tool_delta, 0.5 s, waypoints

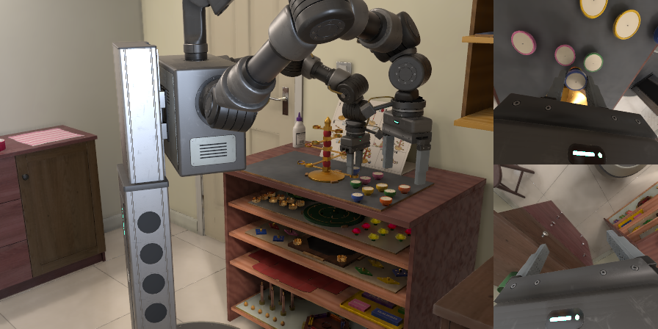R 328 348 1092, 0 100 0, -30 0 95, 110. L 361 556 1764, 0 100 0, -71 0 -70, 36. Base. Camera 619, 0 29 96, 100 2 0

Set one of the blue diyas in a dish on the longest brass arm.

R500500500 L500500507500500499511 B500500500
